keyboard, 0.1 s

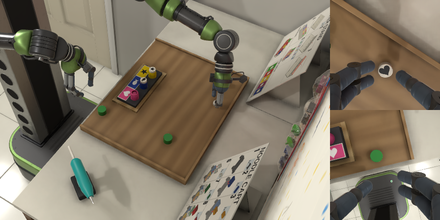R -238 1066 896, 20 97 -16, -63 0 -78, 36, tips 0 -27 146, 12 26 146, -12 26 146. L 226 1150 924, 0 100 4, -6 4 -100, 30, tips 0 24 146, 12 -23 147, -12 -23 146. Base. Camera 1201, 3 80 60, 100 -3 0

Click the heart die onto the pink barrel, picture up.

L> f4 x1
